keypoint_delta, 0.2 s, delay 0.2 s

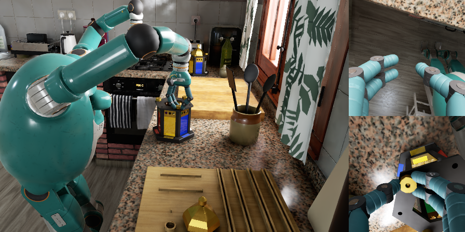R 32 416 1073, 0 100 0, -86 0 50, 12, tips 0 -16 144, 12 14 145, -12 14 145. L -181 300 1442, 0 100 0, 13 0 -99, 24, tips 0 21 146, 12 -20 146, -12 -20 147. Base. Camera 580, 1 40 92, 100 -3 0

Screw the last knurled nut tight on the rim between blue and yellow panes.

R500500500489500506511500494t500526487i500481492m500481492 L500500500499500504500500496t500500500i500500500m500501500 B500500500
